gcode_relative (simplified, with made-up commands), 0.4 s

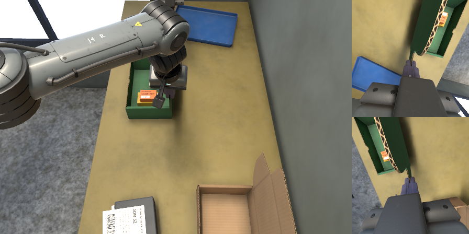R 565 -159 204, 1 21 -98, 100 -5 0, 2. L 555 147 204, 3 -20 -98, -99 -11 0, 2. Base. Camera 591 -599 800, -1 51 -86, 100 2 0

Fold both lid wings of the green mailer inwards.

T1 G91 G1 X-19.6 Y2.6 Z-1.3 A1.1 B-3.6 C-16.4 S0.0
T2 G91 G1 X-19.7 Y-3.6 Z-1.4 A-1.2 B-3.7 C16.4 S0.0
